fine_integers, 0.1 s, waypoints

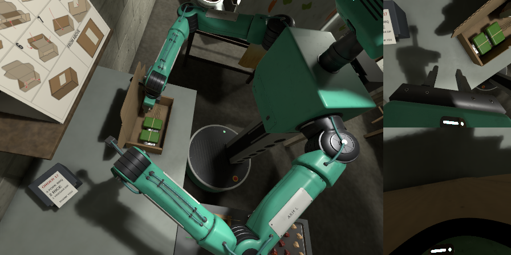R 604 -143 58, 16 -5 -99, -29 -96 0, 54. L 680 188 191, 9 -20 -98, -89 -46 1, 45. Base. Camera 635 343 876, -26 -38 -88, -96 15 23
60363,-14280,5806,30694,-4568,2570,5402,67995,18838,19138,25670,-15553,2762,4530,0,0,0

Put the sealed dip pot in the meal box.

60363,-14280,3406,30708,-4561,2676,5017,70663,16413,22138,21605,-20146,2693,4529,6,-7,-5
